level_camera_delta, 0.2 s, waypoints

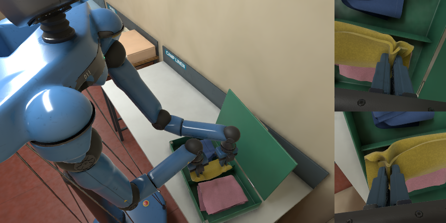R 116 945 532, 16 99 6, 93 -17 33, 9. L 244 945 579, -1 100 0, 94 1 34, 9. Base. Camera 1111, -3 70 71, 100 4 0

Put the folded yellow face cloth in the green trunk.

R498500501499501500497 L500499502500501499497 B537453500
